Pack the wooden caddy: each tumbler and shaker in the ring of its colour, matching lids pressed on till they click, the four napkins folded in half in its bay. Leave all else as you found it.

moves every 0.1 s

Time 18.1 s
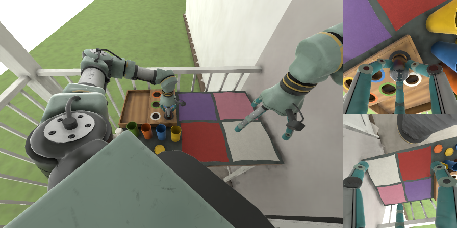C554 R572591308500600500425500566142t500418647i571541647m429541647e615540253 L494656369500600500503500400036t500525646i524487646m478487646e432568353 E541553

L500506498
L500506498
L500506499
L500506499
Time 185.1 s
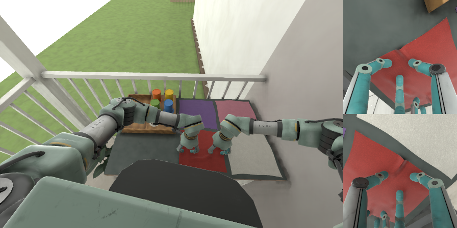C552 R562669322500600500497500400053t500462649i527519648m472516648e614577289 L522670323500600500505500600042t500530647i525486646m476486647e454594325 E512552

R505497500500494499500 L495496501500506500500t500519500i517490501m481489500
R505498500500493499500 L495498500500507501500
R506499500499492499500m498501500 L495499500500508501500m495497500
R507500500499491499500 L494500500500509501500i502499500
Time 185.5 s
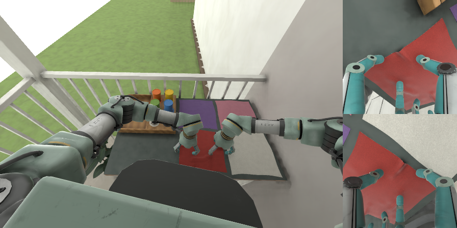C552 R564668322500600500506500400081t500451647i542524647m458525646e615576288 L520668323499600500514500599081t500549647i542476647m458476647e453592326 E512552

R508500500499491499500 L493500500499509501500
R508500500500491499500 L493500500499509501500
R508500500500491499500 L493500501500509501500
R508500500500491499500 L493500501500509501500
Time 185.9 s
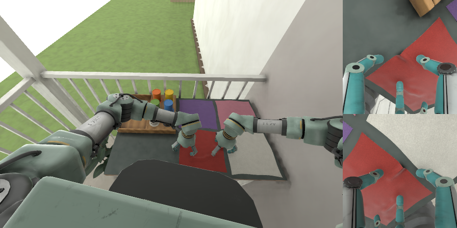C552 R567668322502600499517499401082t500451647i542524647m458525647e616574288 L518668324498600499525501597082t500549647i542476647m458475647e452591327 E512552

R508500500500492499500 L492501500500508501500
R508500500500492499500 L492501500500508501500
R508500500499492499500 L493500500500508501500
R508500500499491499500 L493500501500509500500
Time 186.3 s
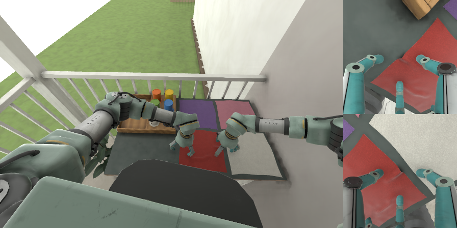C552 R570668323503600499527498404082t500451647i542524647m458525647e617573288 L516669324496600499535502594082t500549647i542476647m458475647e451590328 E512552

R508500500500491499500 L493500501500509500500
R508500500500491499500 L492500500500509501500
R508500500500491499500 L493500500499509501500
R507500500500491499500 L494500500499508501500
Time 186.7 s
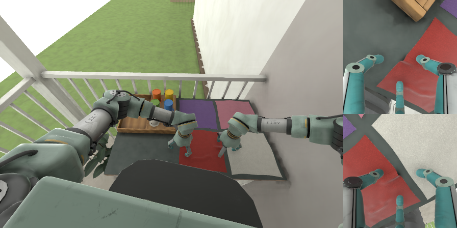C552 R573668323504600499537498407082t500451647i542524647m458525647e617571288 L513669324496600499545503589082t500549647i542476647m458475647e449588329 E512552

R506501500500492499500 L495501500499508501500
R506501500499493499500 L495501500500508501500
R506502500499494499500 L495502500500507501500
R505503500500495499500 L495503500
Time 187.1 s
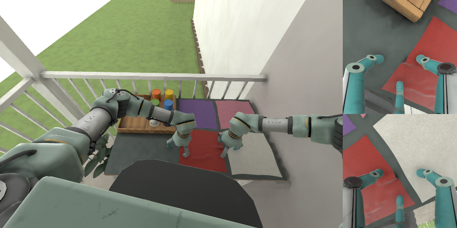C552 R575668323505600499545496411082t500451647i542524647m458525647e618571288 L512669324494600499553504585082t500549647i542476647m458475647e449587329 E512552

R503504499 L496504500500502500500
R501505499500499500500 L497505500
R500504499
L499503499
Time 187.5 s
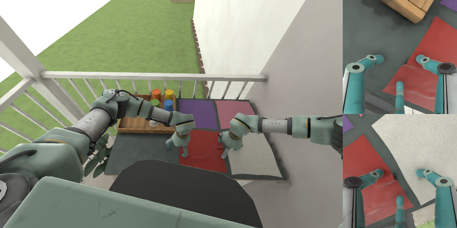C552 R576670323505600499546496411082t500451647i542524647m458525647e618571288 L511670325494600499553504585082t500549647i542476647m458475647e448587329 E512552

L500501499
hold
L500500499
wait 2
R500501499
L500501499
R500503499500500499500 L500502499
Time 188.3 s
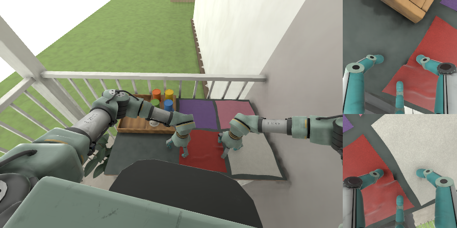C552 R576670323505600499546496411082t500451647i542524647m458525647e618572288 L511671325494600499553504585082t500549647i542476647m458475647e448588329 E512552

R499504499501500498500 L500503499
R499504499 L500503499
R499503499500500498500
R499502499 L499502499501500500500
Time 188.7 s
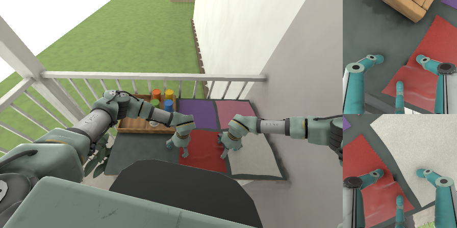C552 R576671323507600499546496411082t500451647i542524647m458525647e617572288 L511672325494600499553504585082t500549647i542476647m458475647e449588328 E512552

R499501499500500499500
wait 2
R500500499
hold
R500502499 L500501499
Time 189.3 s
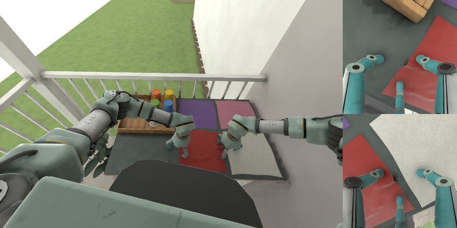C552 R576672323508600499546496411082t500451647i542524647m458525647e616572289 L511672325494600500553503585082t500549647i542476647m458475647e449588328 E512552

L500502499
R500503499 L500503499
R500503499
hold
hold
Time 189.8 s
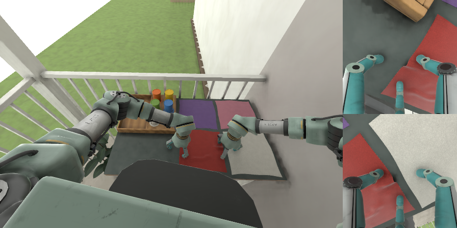C552 R576672323508600499546496411082t500451647i542524647m458525646e616573289 L511672325495600500553503585082t500549647i542476647m458475647e449589328 E512552

R500502499 L499502500
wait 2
Rt500501500i499500500m501499500 Lt500499500i499500500m501501500
R499502499t500507499i491495498m509494499 L500502499t500493499i491505499m509505499
Rt500514498i483490497m517490497 Lt500486498i483510497m517510497
R498502499t500518497i479488495m522487495 L501502499t500482497i479512495m522513495
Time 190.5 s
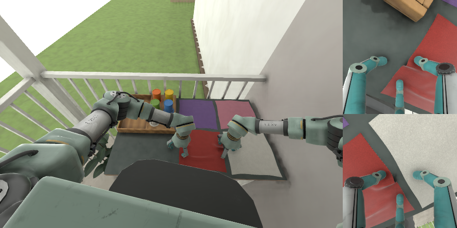C552 R576673323508600499546496411060t500460645i532518645m467519645e616573289 L511673325495600500553503585061t500541646i531482645m468481645e449589328 E512552

R498502500t500517497i481489495m521488495 Lt500482496i481511494m520512494
Ri490494498m510494498 L501502499t500505501i509495502m491495502
R498501499t500490503i513508504m487507504 Lt500510503i513492504m487493504
L501501499t500511503
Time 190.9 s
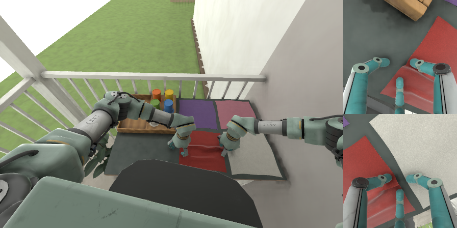C552 R575673323508600499546496411036t500471644i521512643m479512643e616573289 L512673325494600500553503585052t500534645i530483645m471483645e450589328 E512552

R498500499t500491503i512507504m489506504 L501501500t500507503i504498501m495497502
R498502500t500492502i504502501m493504502 L502502500t500506502m497498501
R498502500t500495502i499499500m496502502 Lt500503501m498499501
R497503499 L502503500t500496499i492505498m507505499
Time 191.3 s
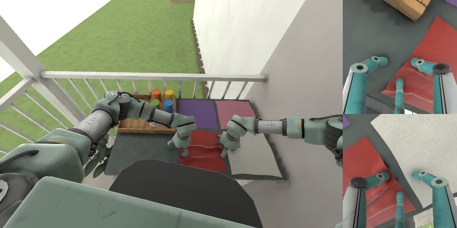C552 R575672323508600499546496411056t500465646i533519647m470518646e616573289 L512673325494600500553503585059t500536646i534481646m469481646e450589328 E512552

R497503499t500497501m498500501 Lt500490498i485509496m514509496
R497502499t500505499i492495498m506495499 L502502499t500485496i480511493m519513493
R497502499t500511497i484491495m514491496 L501502499t500485496i484509494m517511494
R497502499t500516496i480489493m519487493 Lt500505503i507496504m492495504
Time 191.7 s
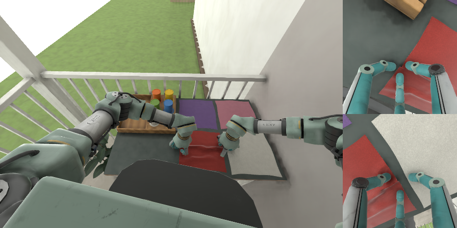C552 R574673323508600499546496411038t500471645i523513644m478513644e615573289 L513673325494600500553503585020t500521642i515491640m487492640e450589328 E512552

R497502499t500514496i484491494m517489493 L501501499t500509504i511494506m488493506
Rt500494503i507504504m492504504
R498501499t500492504i511506506m488507506 L502503500t500507503i502499501m495497502
R499502499 L502503500t500506503m496498502
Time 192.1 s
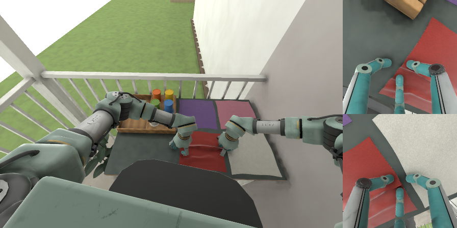C552 R574673323508600499546496411033t500476645i523513646m480512645e615574290 L513673325494600500553503585038t500525645i526485646m478487645e451589328 E512552

R498503500t500494503 Lt500507503m495498502
Rt500494502m494503502 Lt500508504m494498503
R499504499t500492503m493503503 L502503499t500509504m493498503
Rt500491503m492503503 Lt500510504
Rt500490503m491504503 Lt500511503m492498503
Rt500489503m490504503 Lt500512503
Rt500488503m490505503 Lt500512503m492497503
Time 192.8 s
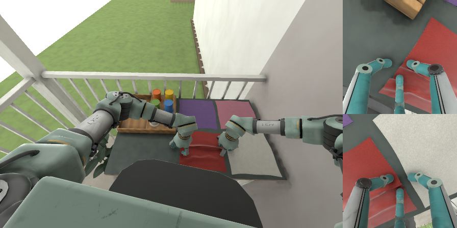C552 R574673324508600500546496411037t500474645i525514647m478513645e615574290 L513673325494600500553503585039t500527646i525486646m477486646e451589329 E512552

Rt500488504m489505504 Lt500512503m491497503
Rt500488504m489505504 Lt500512503
Rt500494503i498499500m494503503 Lt500506502i499501500m496499502
R498504499t500501500i495497498m502499500 L501503500t500498500i496502499m503502499
R497503499t500507498i488493496m510494497 L502502500t500492497i490506496m510506496
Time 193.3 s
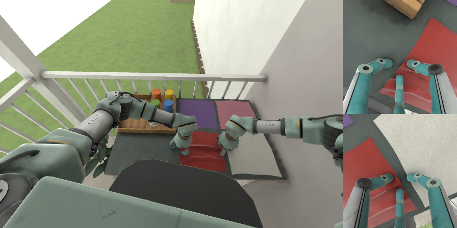C552 R574673324508600500546496411037t500474646i523513646m478513646e615574290 L514673325495600500553503585038t500527646i524486646m478486646e451589329 E512552

Rt500513495i483490492m516490493 Lt500487495i484509493m516510492
R498502499i486492494 L502501498t500487495m515510493
R498500498t500510497i491495496m510494495 Lt500491497i491505496
R498499498t500505499i495497499m505497498 L501499499t500507504i508495506m491495506
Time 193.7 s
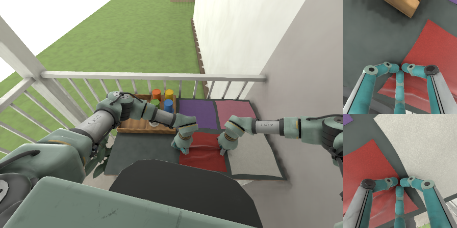C552 R572673321508600499543496410006t500486642i508505640m492504640e612574286 L513673325494600500556503583006t500513641i509495640m493496639e451589330 E512552

R498501499t500504500m504498499 L501500499t500508504i509495506m491495506
R498502500t500504500i495498499m505497499 L501501500t500502502i502499503m498499503
R498503500t500504499i494498498m506497498 L501502499t500492497i490506495m510506495
R498503499t500504499i493497497m507497497 L501502499t500499502i498501502m501500502
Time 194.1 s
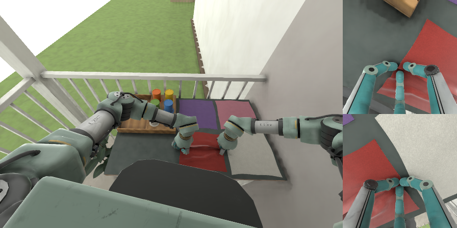C552 R572673323508600499546496411003t500490642i508504642m492504642e614574290 L515673325494600500553503585014t500517644i513493644m489494644e452589328 E512552

Rt500504499m508496497 L501501499t500500503
R498502498i493497497 L501501499t500501503i502499504m496498504
Rt500504499i493497497m509496496 L501502499i501499501m497499502
R498502498i492497496m510496495 L502503499t500498500i493504497m505503498
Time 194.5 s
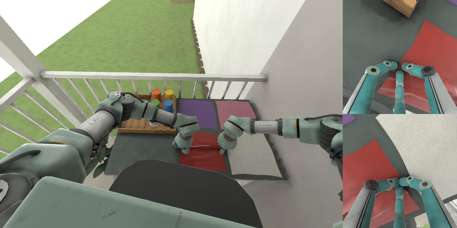C552 R572674324508600500546496411002t500491642i508503642m492504643e614574290 L515673325494600500553503585011t500513645i513493647m489493645e453589328 E512552

R498502498t500505498i491497496 Lt500493497i487508493m511507494
Rm510495495 L501502498t500491495i484509490m515509491
L500501498t500492496
Ri491496495 Li488505493
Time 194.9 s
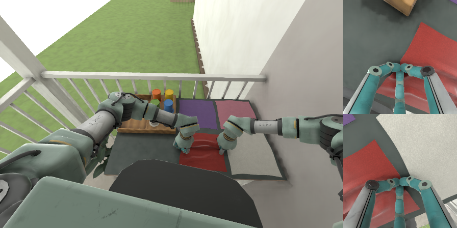C552 R572673324508600500546496411001t500491643i508503643m492504643e614574290 L515673325494600500553503585001t500510644i508498643m494496643e453590328 E512552

Rt500505498 L499501499
L499502499
hold
Ri490496495m511495495
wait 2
R499502498t500506498 L499501499
R499500498m511494494 L499499499
R499498498t500506497 L499497499
R499495498t500507497i489496494 L499493499
R499490498m512494493 L499489499
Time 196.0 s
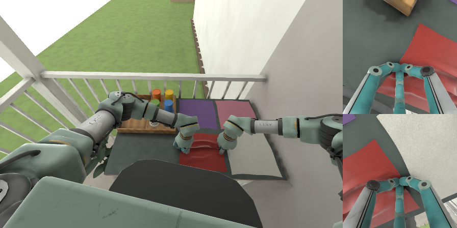C552 R572673323508600499546496411001t500492644i508502643m492504644e614574290 L515672324494600500553503585000t500510644i507498643m494496643e453589328 E512552

R499486499i489496494 L499486499m511507494
R499484500 L500485499
R499484500i488496494 L500484500t500493496
R500484499 L500484500t500492496
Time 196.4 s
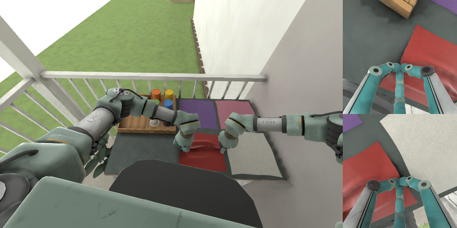C552 R572668323508600499546496411001t500492644i508502643m492504644e615571290 L515667324494600500553503585000t500510644i507498643m495497644e452586329 E512552

R500485499m513493493 L499485499
R500486499t500507496 L500487499i488505493
R500489499i489496493 L500489499m511507493
R499492500t500508496 L500492499
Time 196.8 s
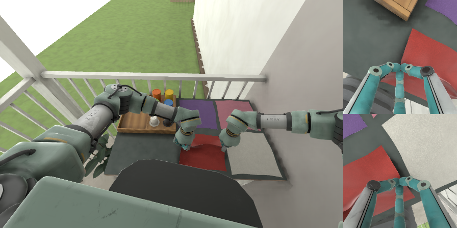C552 R572663323508600499546496411000t500492644i507502644m492504644e616567290 L515662325494600500553503585000t500510644i507498643m495496644e452583331 E512552

R499495500
L499498499
Ri488495493
Rm514493492
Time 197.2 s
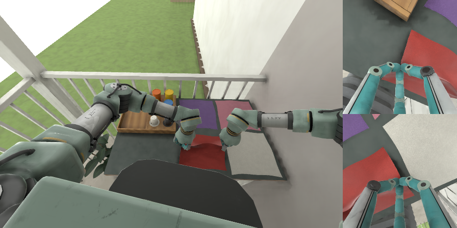C552 R572662323508600499546496411000t500492644i507502644m492504645e616566290 L515661324494600500553503585000t500510644i507498644m495497644e452582331 E512552

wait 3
R500498499 L499498500
R499495500 L499495501
R499489502500500501500 L498489502
R498483503 L497484503500500499500
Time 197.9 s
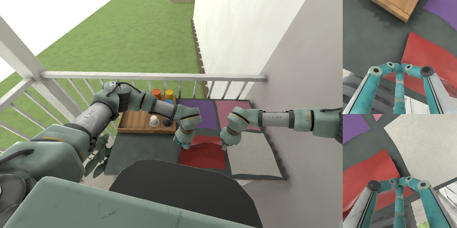C552 R571659324507600499546496411000t500492644i507502644m492504645e617566290 L515659325494600500553503585000t500510644i507498644m495497644e452581331 E512552

R498477505500499502500 L496477505
R497472506 L496473506
R497469506500499502500 L495469508500500499500
R497467507500500502500 L495468507499500498500
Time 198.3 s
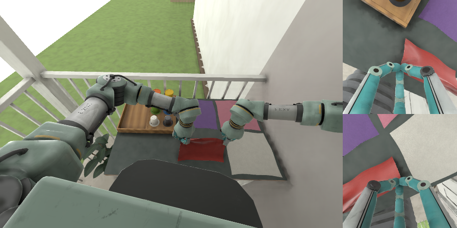C552 R571651326506600499547497412000t500492644i507502644m492504645e618560290 L514651327495600500553502585000t500510644i507498644m495497644e449575333 E512552

R497466507500500503500 L495466508
R497466507 L495466508500499498500
R497467508500499502500 L495467508
R497468507500500502500 L495469507500499498500
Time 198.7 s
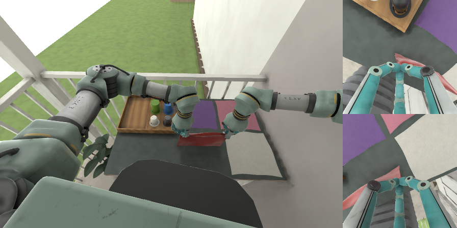C552 R570640328503600499548498412000t500492644i507502644m492504645e619553289 L512639330498600500553501585000t500510644i507498644m495497644e445567335 E512552

R497472506500500502500 L496473506
R498477505500500502500 L496477505
R498484503 L497483504
R499490502 L498489502
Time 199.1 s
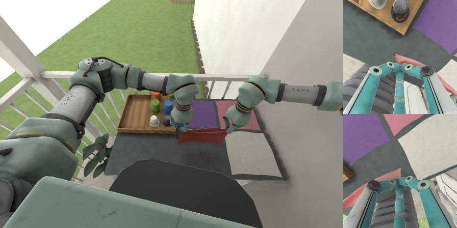C552 R569631331500600499548499412000t500492644i507502644m492504645e620548289 L511630332499600499552501585000t500510644i507498644m495497644e442562335 E512552

R499495500
hold
hold
hold
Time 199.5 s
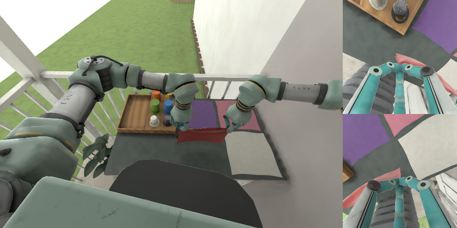C552 R569630331500600499548499412000t500492644i507502644m492504645e620548289 L511629333499600499552501585000t500510644i507498644m495497644e442561336 E512552

hold
hold
hold
hold
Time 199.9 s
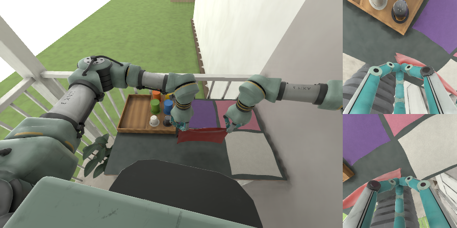C552 R569630331500600499548499412000t500492644i507502644m492504645e620548289 L511630333499600499552501585000t500510644i507498644m495497644e442561336 E512552

hold
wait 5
R500499499501500500500
hold
hold
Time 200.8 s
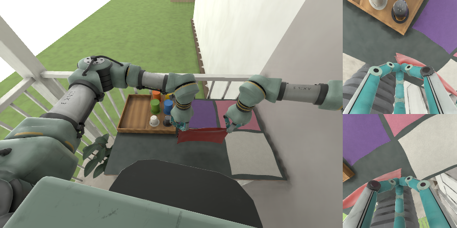C552 R569630331500600500548500412000t500492644i507501644m492504645e620548288 L511630333499600499552501585000t500510644i507498644m495497644e442561336 E512552

hold
hold
L499500499500500499500
hold
hold
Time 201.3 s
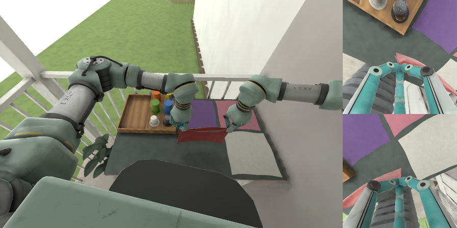C552 R569630331500600500548500412000t500492644i507501644m492504645e620548288 L511630333500600499552501585000t500510644i507498644m495497644e442561335 E512552

hold
hold
hold
hold
hold
hold
hold
hold
hold
hold
hold
hold
hold
hold
hold
hold
hold
hold
Rt500508496
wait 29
R499499499500501500500 L499499502501501500500
R498498499500503500500 L498497505501503500500
R496494500500505500500 L497494511501505500500
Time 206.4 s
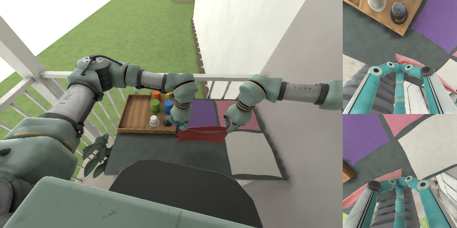C552 R569629331500600500546500411000t500492644i507501643m492505645e620548288 L511629334500600500554500584000t500510644i507498644m495497644e442560336 E512552

R493491501500508501500 L496491517502508500500
R491488501501511501500 L494488524503511499500
R489486502501514501500 L493486529504514499500
R487484502501516501500 L492484533504516499500
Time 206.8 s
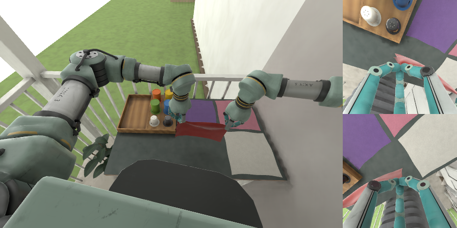C552 R566625332499600501533501406000t500492644i507501643m492505645e619546289 L509625343501600503565497576000t500510644i507498643m495497644e440556336 E512552

R485484502500517501500 L493484534504517500500
R483484502501517501500 L494484535505517500500
R482485502501517501500 L494485535505517500500
R481486503501517501500 L495486535505517500500
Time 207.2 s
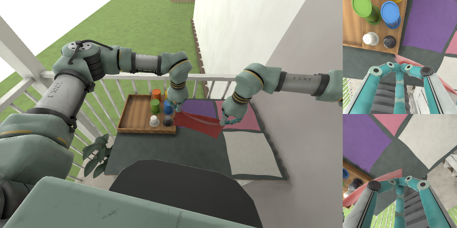C552 R560620333498600502513502401000t500492644i507501643m492505645e617545291 L507620355502600508579493561000t500510644i507498643m495497644e438550336 E512552

R481487504500517501500 L495487534505517500500
R480489505500517501500e487495511 L496489533505517501500
R479490505500516502500m514491491 L496490533506516501500
R477492505501516502500t500508496 L497492533506516501500
